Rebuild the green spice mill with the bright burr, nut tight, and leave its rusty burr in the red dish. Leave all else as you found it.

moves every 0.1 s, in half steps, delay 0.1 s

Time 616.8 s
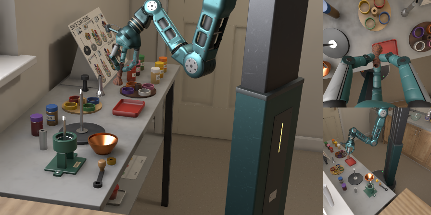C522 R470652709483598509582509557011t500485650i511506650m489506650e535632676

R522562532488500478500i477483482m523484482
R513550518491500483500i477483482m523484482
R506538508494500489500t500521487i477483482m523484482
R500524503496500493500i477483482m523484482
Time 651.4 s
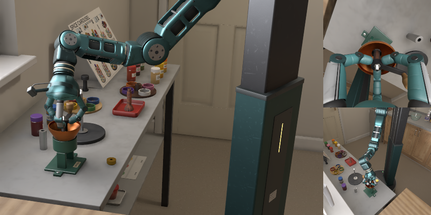C522 R433661602499600501505499600028t500477635i519511635m481511635e496611641

R500488500
R500478500t500497501
R500470500t500499501
R500464500
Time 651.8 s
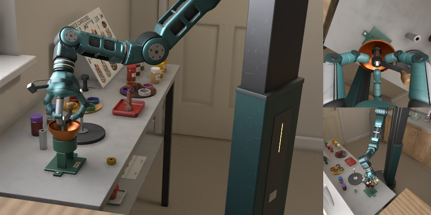C522 R433657602499600501505499600038t500472636i524514636m476514636e495611641

R500466500
R500480500
hold
hold
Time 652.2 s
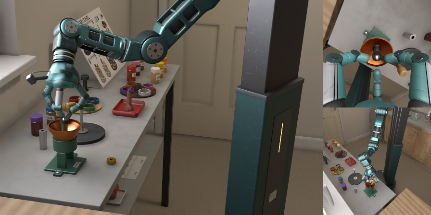C522 R433652602499600501505499600039t500472636i524514636m476514636e495610641

R500500500t500499501i501501501m499500501
Rt500493506i506504506m494504506
Rt500478514i521512515m479512515
Rt500458516i533519516m467519516
Rt500458510i538522510m462522510
Rt500466502i530517502m470517502
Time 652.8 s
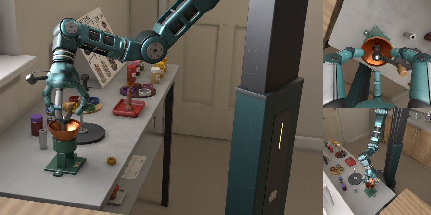C522 R433652602499600501505499600100t500440653i549529653m450529653e495610641

Rt500483498
hold
hold
R520484502493496510500t500506500i498499500m502499500
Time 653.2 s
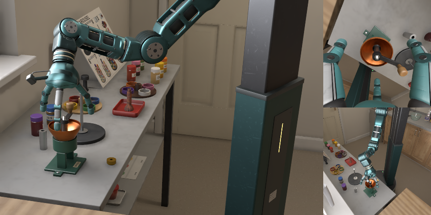C522 R433652602499600501505499600148t500416653i572542653m428542653e495610641

R541472506487490523500t500514500i493496500m507496500
R561478511487488529500t500513500i490494500m510494500
R574488512487488529500t500509499i491495499m509495499
R582498511487486526500t500505499i491495499m509495499
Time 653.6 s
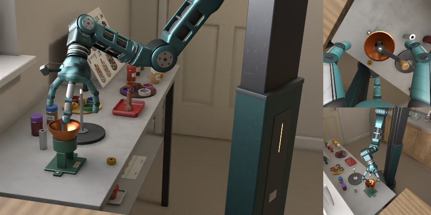C522 R442648603483598491498508600129t500429653i564537653m436537653e511623647

R585510511488484524500t500504500i491495500m509495500
R578536510492484520500t500504500i490494500m511494500
R567562508498484511500t500506500i489494500m511494500
R550578505507484493500t500507500i490494500m510494500
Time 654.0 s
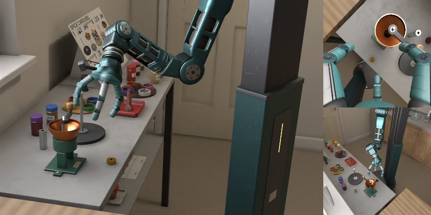C522 R459653605468593481484514598107t500435652i552530653m448530652e532632654

R533584503515486481500t500508500i490494500m510494500
R516584501518488475500t500508500i490494500m511494500
R507580501519488474500t500508500i490494500m510494500
R503570500518490475500t500508500i496497500m504498500
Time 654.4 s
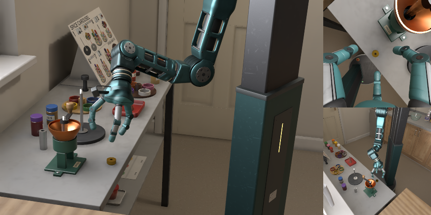C522 R466673606485598490474506596079t500446652i539522653m462522652e530632653

R501558499515492478500t500510500i496498500m503498500
R501544499511494483500t500504501i499499500
R500530500508496488500t500506500i489494498m511493498
R500516500505496494500t500502500i499499500m501499500
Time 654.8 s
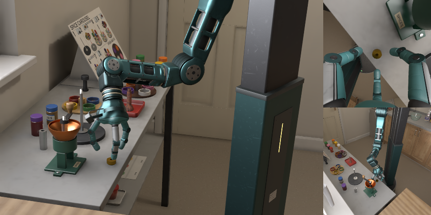C522 R467683606498600498470501595069t500454653i536521653m464521652e523629649

R500508500503498497500t500505500
Rt500504500
hold
hold
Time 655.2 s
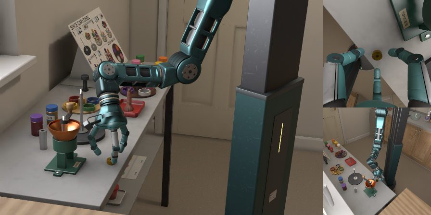C522 R467685606500600500469499595064t500459653i534520653m466520652e522629649

hold
R501510501t500503500i497498500m502499500
R503522503t500508500i492496500m507496500
R504524504t500512500i489494500m510494500
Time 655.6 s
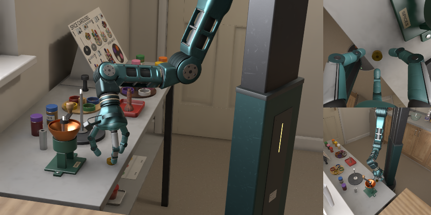C522 R467688606500600500469500595054t500465653i530517653m469518653e522629649

R503520503t500512500i489494500m510494500
R501516501t500512500i489494500m511494500
R500512500t500511500i490494500m511494500
R500506500t500506498i493496497m507496497
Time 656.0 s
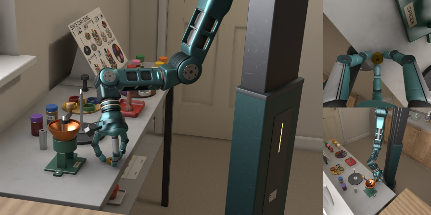C522 R467691607500600500469500595029t500478653i519511653m480512653e523629649

R500502500t500510495i486492492m513492493
Rt500513493i482490489m516491490
hold
Rm516491491
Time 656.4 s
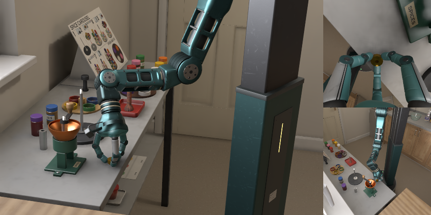C522 R467691607500600500469500595023t500480651i517510651m483510651e523629649

Rt500513494
R500494500m516490491
R500488500i482490490m517490490
R500480500t500514493
R500472500i481489489m518489490
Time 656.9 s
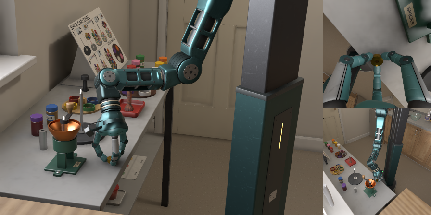C522 R467690607500600500469500595023t500480651i517510651m483510651e523629649

R500466500t500515493
R500466500m519489489
R500478500t500517491i478487486m521487487
Rm522487486
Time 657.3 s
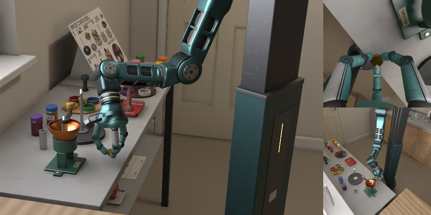C522 R467683607500600500469500595023t500481651i517510651m483510651e523629649

hold
Rm522487486
R500496500499500501500
R500472500493500510500
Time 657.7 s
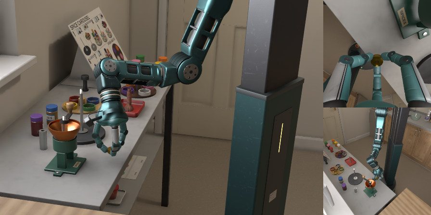C522 R467682607499600500469500595022t500481651i517510651m482510651e523629649

R499446501487498520500
R497432503482498527500
R492426503483498530500
R479420499483500530500
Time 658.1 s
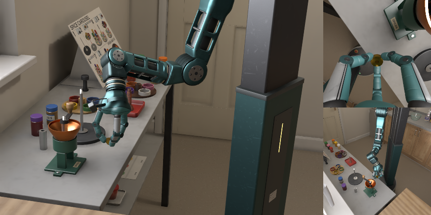C522 R466670607483598489468505594022t500481651i517510651m482510651e530632653

R466418495485500527500
R447424492
R429432488501500499500
R416446487509502484500
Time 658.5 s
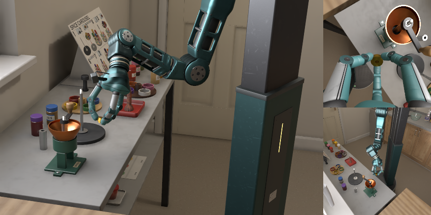C522 R455651605470594482466507594022t500481651i517510651m482510651e521629651

R415460486516502474500
R422468487517502470500
R433472489516500471500
R449478493513500477500
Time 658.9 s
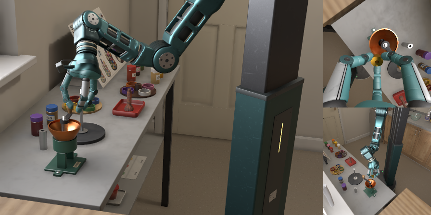C522 R438644602491599494468502595022t500481651i517510651m482510651e496612642

R463484496509500481500
R480490498505500489500
R490494499
hold
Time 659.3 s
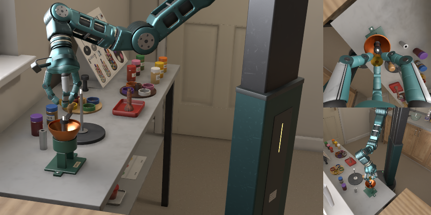C522 R432642601500600499469501595022t500481651i517510651m482510651e487602639

R500500500500500500500
hold
hold
R500518500
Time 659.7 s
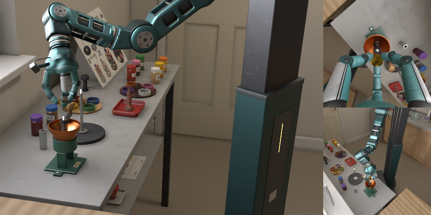C522 R432642601500600499469501595022t500481651i517510651m482510651e487602639

R501536501
R501538501
R500530500
R500520500
